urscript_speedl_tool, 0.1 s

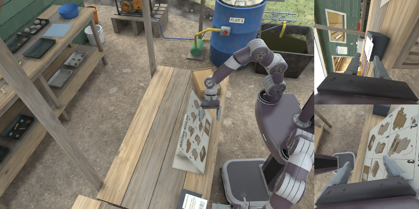R 219 1063 767, -4 86 -50, -99 -9 -7, 94. L 191 1190 313, -95 18 24, 17 98 -6, 40. Base. Camera 1288, -6 76 65, 100 8 0

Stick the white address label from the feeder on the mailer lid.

speedl(in_tool([0.000, 0.000, 0.000, 0.00, 0.00, 0.00]), a=5) # right
rq_move(0) # right
speedl(in_tool([-0.012, 0.029, 0.142, 0.44, 0.26, -0.09]), a=5) # left
rq_move(145) # left
set_base([0.000, 0.000, 0.00])
